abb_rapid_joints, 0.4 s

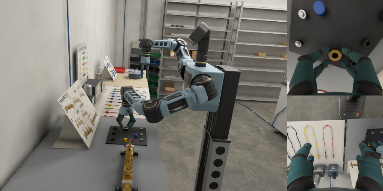R joints -3 119 23 120 -56 90 127, 363 -307 299, 0 0 -100, 0 100 0, 112, tips 19 -66 131, 19 66 131, -19 66 131, -19 -66 131. L joints 64 13 -77 84 -116 94 90, 464 2 34, 0 1 -100, 92 39 0, 29, tips 19 23 131, 19 -23 131, -19 -24 131, -19 23 131. Torso joints 755. Base. Camera 396 1271 639, -2 -95 -30, -100 0 7
T_ROB_R: MoveAbsJ [-3.2,118.8,22.9,120.5,-55.9,90.3,127.4], vmax, fine, tool0;
T_ROB_R: g_MoveTo 111.7;
T_ROB_R: Set_thumb [18.6,-65.9,131.2];
T_ROB_R: Set_index [18.6,65.7,131.2];
T_ROB_R: Set_middle [-18.6,65.7,131.2];
T_ROB_R: Set_ring [-18.6,-65.7,131.2];
T_ROB_L: MoveAbsJ [63.9,13.1,-76.6,83.6,-116.2,93.9,89.8], vmax, fine, tool0;
T_ROB_L: g_MoveTo 29.3;
T_ROB_L: Set_thumb [18.8,22.7,130.9];
T_ROB_L: Set_index [18.6,-22.9,131.0];
T_ROB_L: Set_middle [-18.6,-23.5,131.1];
T_ROB_L: Set_ring [-18.6,22.6,130.9];
Set_torso [755.3];
Set_base [0.0,0.0,0.0];

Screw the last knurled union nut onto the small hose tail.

T_ROB_L: MoveAbsJ [63.0,13.0,-77.2,82.8,-117.1,92.5,89.4], vmax, fine, tool0;
T_ROB_L: g_MoveTo 14.0;
T_ROB_L: Set_thumb [18.8,14.1,131.0];
T_ROB_L: Set_index [18.6,-14.7,131.0];
T_ROB_L: Set_middle [-18.6,-15.4,131.1];
T_ROB_L: Set_ring [-18.6,14.5,130.9];
